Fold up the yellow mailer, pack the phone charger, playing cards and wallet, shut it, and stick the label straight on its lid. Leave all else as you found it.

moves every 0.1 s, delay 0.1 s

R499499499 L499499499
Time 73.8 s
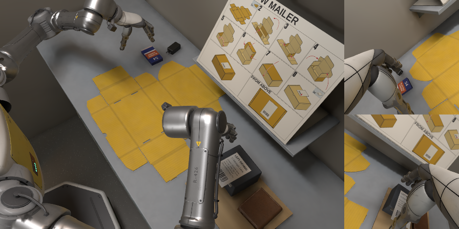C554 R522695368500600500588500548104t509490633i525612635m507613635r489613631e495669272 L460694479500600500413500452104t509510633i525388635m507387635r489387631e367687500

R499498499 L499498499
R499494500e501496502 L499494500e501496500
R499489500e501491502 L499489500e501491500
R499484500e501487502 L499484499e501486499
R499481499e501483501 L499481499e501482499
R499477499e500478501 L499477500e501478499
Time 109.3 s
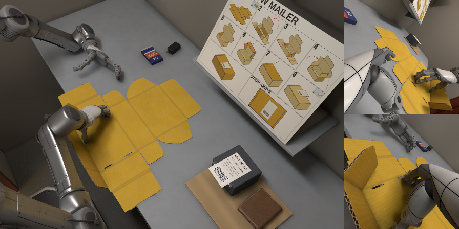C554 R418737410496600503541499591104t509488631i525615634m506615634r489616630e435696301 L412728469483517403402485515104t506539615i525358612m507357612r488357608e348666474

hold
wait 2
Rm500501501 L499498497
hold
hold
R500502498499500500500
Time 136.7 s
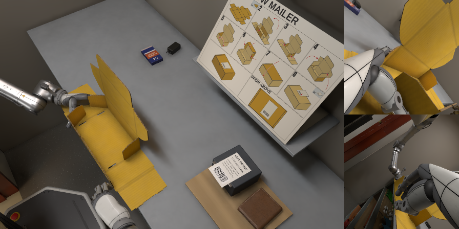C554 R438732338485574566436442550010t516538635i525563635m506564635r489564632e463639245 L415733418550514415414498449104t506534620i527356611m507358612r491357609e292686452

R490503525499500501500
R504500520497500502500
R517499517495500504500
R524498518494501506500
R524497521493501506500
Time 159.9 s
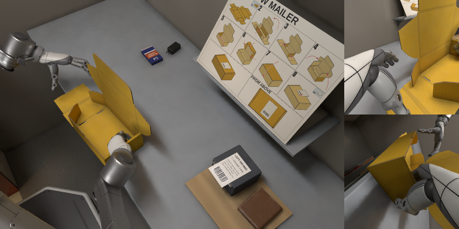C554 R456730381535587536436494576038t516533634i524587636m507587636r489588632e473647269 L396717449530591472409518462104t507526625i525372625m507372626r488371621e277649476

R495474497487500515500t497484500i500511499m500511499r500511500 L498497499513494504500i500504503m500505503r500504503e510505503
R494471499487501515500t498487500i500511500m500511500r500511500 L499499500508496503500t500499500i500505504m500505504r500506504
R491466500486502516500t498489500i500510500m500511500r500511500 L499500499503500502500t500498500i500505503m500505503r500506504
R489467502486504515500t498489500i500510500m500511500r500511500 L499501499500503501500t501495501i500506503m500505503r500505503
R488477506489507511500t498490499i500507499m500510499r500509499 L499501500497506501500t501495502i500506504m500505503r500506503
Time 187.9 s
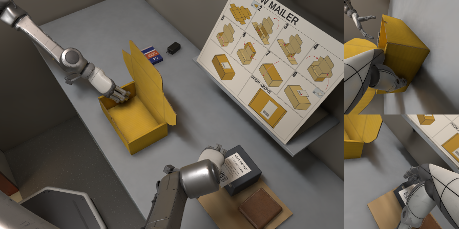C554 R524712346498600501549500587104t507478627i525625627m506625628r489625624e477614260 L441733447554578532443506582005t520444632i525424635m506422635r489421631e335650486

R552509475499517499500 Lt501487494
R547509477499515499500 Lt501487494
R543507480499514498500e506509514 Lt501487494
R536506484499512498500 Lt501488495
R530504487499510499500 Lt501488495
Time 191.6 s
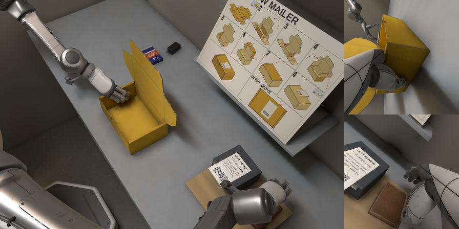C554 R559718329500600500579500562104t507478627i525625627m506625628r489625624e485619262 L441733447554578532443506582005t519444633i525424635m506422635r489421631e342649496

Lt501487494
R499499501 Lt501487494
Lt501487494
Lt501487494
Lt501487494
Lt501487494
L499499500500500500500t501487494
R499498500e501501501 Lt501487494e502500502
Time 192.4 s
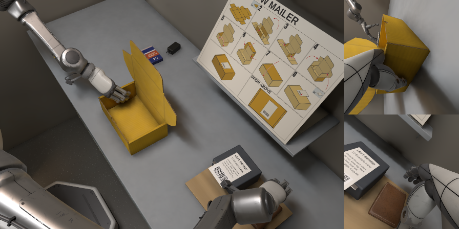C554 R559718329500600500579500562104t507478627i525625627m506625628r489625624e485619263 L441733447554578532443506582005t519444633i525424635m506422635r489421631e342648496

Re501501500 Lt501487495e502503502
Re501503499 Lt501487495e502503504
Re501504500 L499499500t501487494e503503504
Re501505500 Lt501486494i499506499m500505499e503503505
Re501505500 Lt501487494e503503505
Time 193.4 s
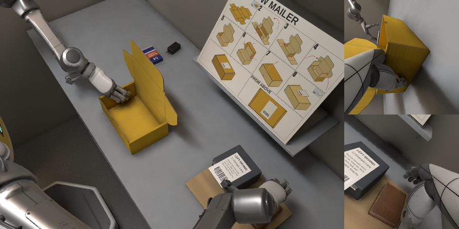C554 R559718329500600500579500562104t507478627i525625627m506625628r489625624e484623259 L441733447553578532443506582005t519444633i524424635m507422635r489421631e345649501

L498501500t501486494
R499500500 Lt501486494
Lt501486494
Lt501486494
Lt501486494
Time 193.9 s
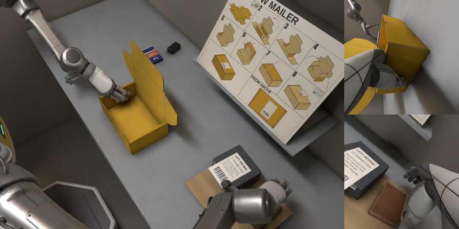C554 R559718329500600500579500562104t507478627i525625627m506625628r489625624e484624259 L441733447553578532443506582005t519444633i524424635m507422635r489421631e345649501

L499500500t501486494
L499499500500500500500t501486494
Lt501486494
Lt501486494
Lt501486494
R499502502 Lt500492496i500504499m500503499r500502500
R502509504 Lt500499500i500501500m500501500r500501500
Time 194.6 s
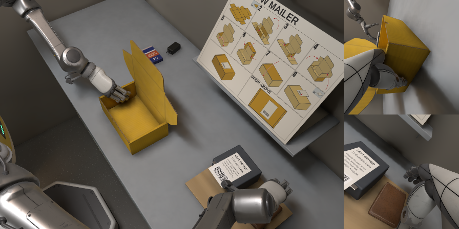C554 R559718329500600500579500562104t507478627i525625627m506625628r489625624e484624260 L441733448553579532443505582005t519444633i524423635m507422635r489421631e345648501

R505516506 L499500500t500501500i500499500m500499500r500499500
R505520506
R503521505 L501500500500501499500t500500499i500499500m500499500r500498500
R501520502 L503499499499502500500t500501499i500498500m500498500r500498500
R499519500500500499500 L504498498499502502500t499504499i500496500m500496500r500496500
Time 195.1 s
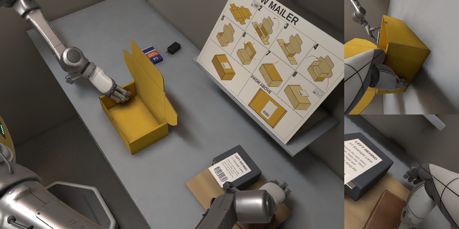C554 R562729332499600500579501562104t507478627i525625627m506625628r489625624e487632264 L442733447553579531444506583010t519447633i525422635m507421635r489419631e346649501

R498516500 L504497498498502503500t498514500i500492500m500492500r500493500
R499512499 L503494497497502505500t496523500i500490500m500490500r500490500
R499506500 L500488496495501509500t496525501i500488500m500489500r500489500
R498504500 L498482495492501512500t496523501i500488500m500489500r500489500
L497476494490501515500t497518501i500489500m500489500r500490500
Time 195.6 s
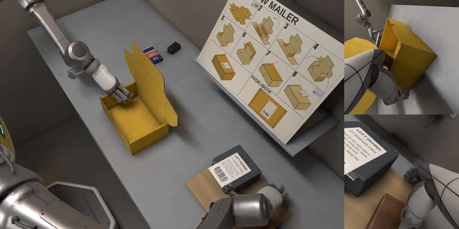C554 R562734332499600499578501562104t507477626i525625627m506625628r489625624e487636266 L443729445543587522446506584052t514475634i525406635m507406635r489405632e353638502

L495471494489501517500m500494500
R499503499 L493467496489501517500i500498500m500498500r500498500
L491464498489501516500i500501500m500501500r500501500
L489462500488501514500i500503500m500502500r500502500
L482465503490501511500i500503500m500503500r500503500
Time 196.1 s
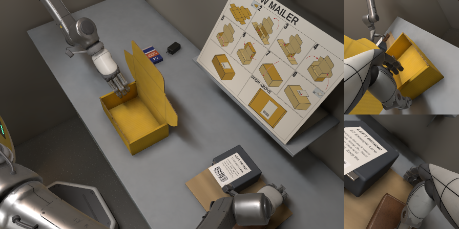C554 R561734332499600499578502562104t507477626i525625627m506625628r489625624e487635266 L438712443518598502446508584069t513486634i525401635m507401635r489400632e360610500

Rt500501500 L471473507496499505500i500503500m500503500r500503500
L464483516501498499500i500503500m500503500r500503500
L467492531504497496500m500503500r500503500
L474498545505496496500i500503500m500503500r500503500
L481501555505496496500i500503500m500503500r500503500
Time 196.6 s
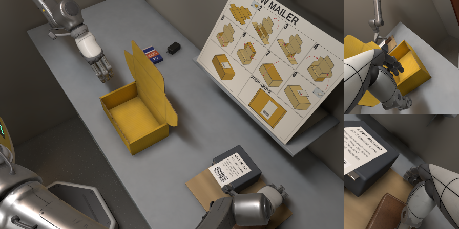C554 R561734332499600499578502562104t507478627i525625627m506625628r489625624e487635266 L423704455519598504442508581064t513486634i525406635m507406635r489405632e339602502

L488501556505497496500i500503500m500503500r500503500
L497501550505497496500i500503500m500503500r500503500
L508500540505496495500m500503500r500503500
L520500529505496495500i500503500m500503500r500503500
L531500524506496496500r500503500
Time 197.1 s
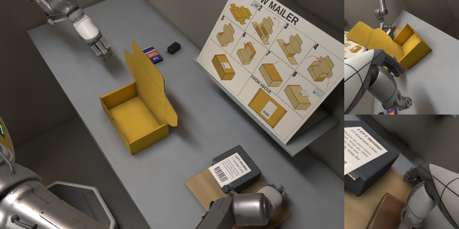C554 R561734332499600499578502562104t507478626i525625627m506625628r489625624e487635266 L424704480527596513438507578060t513486634i525410635m507410635r489410632e329605502

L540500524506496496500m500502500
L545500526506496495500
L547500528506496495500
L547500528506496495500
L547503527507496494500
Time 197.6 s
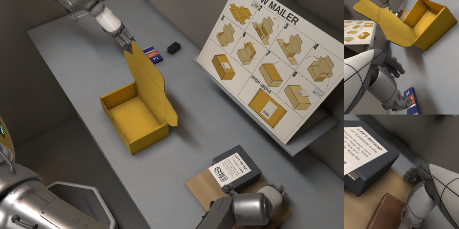C554 R561734332499600498578502562104t507478626i525625627m506625628r489625624e487635266 L448705496532592524433504574058t513486634i525411635m507412635r489411632e344611503

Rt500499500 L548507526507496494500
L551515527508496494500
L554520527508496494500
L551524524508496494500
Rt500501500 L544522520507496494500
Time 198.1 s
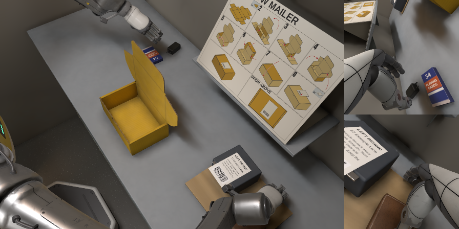C554 R561734332499600499578502562104t507477626i525625627m506625628r489625624e487636266 L475713511538585538428501569058t513486634i525411635m507412635r489411632e364628500

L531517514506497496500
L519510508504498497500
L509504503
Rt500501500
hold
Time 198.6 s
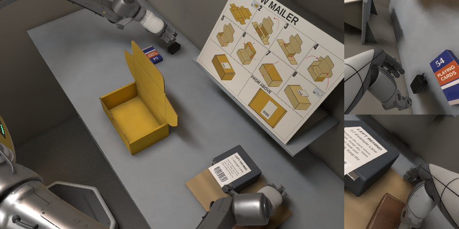C554 R561734332499600499578502562104t507478626i525625627m506625628r489625624e487635266 L485718516540581543426501567058t513486634i525411635m507412635r489411632e372637497

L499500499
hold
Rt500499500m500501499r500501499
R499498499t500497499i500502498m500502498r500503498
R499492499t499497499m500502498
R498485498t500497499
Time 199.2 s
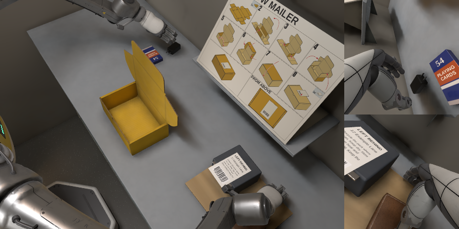C554 R561733332499600499578501562104t507477626i525626626m506626627r488627623e487635265 L485719516540581543426501567058t513486634i525411635m507412635r489411632e371637497

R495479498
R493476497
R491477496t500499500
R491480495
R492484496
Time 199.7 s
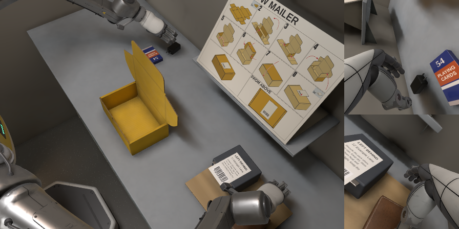C554 R559723330501600500578500562104t507475626i525627625m506627626r488628622e484628259 L485718516540581543426501567058t513486634i525411635m507412635r489411632e371637497

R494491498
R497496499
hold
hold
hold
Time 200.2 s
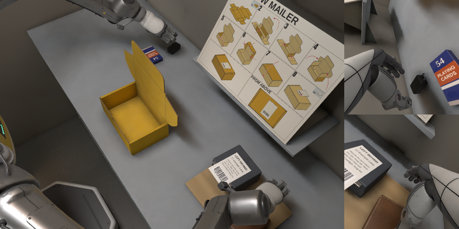C554 R557720329500600500578500562104t507475626i525627625m506627626r488628622e483626258 L485718516540581543426501567058t513486634i525411635m507412635r489411632e371637497

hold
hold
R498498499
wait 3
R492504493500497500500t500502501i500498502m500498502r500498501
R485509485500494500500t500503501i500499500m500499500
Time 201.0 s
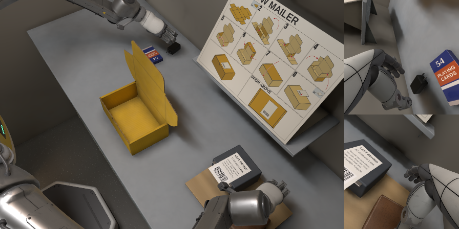C554 R556720328500600500577500563104t507475626i525627626m506627626r488628622e482625257 L485718516540581543426501567058t513486634i525411635m507412635r489411632e371637497

R483512481500493500500t500501500i500500501m500500501
R484514483500494500500t500501500i500499500m500499500
R490516490t499506502i500495502m500498501
R495516496t500501500i500498501m500499500
R498516500t499505502i500498502m500499501
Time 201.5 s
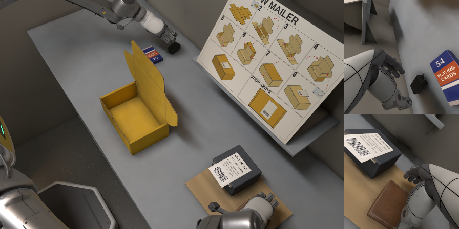C554 R551728321500600500572500569104t508480628i525623628m506625627r488626623e480628253 L485718516540581543426501567058t513486634i525411635m507412635r489411632e371637497

R498516501t500497498i500503499m500501500
R499512500i500501500
R498508500t500497498
R498503501
hold
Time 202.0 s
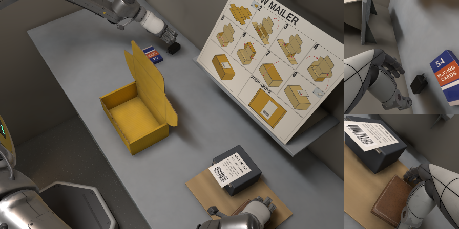C554 R551735321500600500572500569104t508479627i525625628m506625627r488626623e480633254 L485718516540581543426501567058t513486634i525411635m507412635r489411632e371637497

hold
Rt500502501i500497502m500499501r500499501
Rt501505503i500494504m500495504r500495504
Rt501509505i500491505m500492505r500492505
Rt501510506i500489506m500490506r500490506
Rt501505503i500489504m500489504r500489505
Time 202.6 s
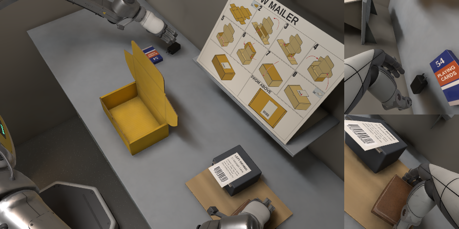C554 R551735321500600500572500569104t508486631i525617633m506618633r489618628e480633254 L485718516540581543426501567058t513486634i525411635m507412635r489411632e371637497

Rt500499500i500500499m500489503r500489503
Rt498484492m500489501r500489501
Ri500504498m500490501r500489500
Rt501511504i500498501m501500500r500498500
Rt501523508i500495501m500502500
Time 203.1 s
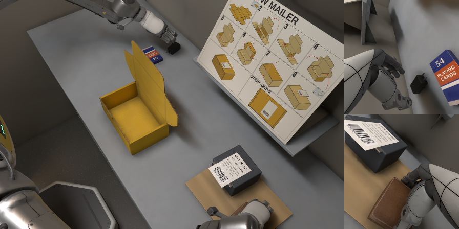C554 R551735321500600500572500569104t507477627i524612635m506603636r489602631e480633254 L485718516540581543426501567058t513486634i525411635m507412635r489411632e371637497

Rt501527508i500492502m500501500
Rt500519505m500495501r500496501
Rt499516504
Rt499515504
R499500500t499516504
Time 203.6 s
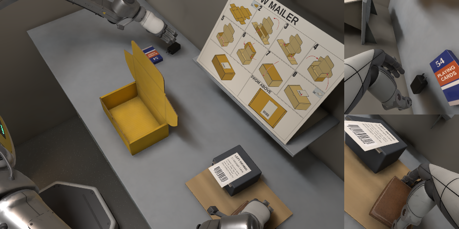C554 R551734321500600500572501569104t508486632i525609636m507607636r489606632e480632254 L485718516540581543426501567058t513486634i525411635m507412635r489411632e371637497

Rt499516504m500495500
Rt498515504
Rt498515504
Rt498515503
R499499500t498515503
R499496500t498515504
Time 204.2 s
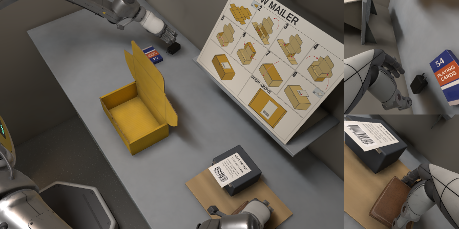C554 R551734321499600499572501569104t508486630i525609636m507607636r489605632e480632254 L485718516540581543426501567058t513486634i525411635m507412635r489411632e371637497

R499489500t497514504
R499481500t497514504
R498473500t497513504e501478500 Le502502498
R497467499t497513504
R497460500t496513504
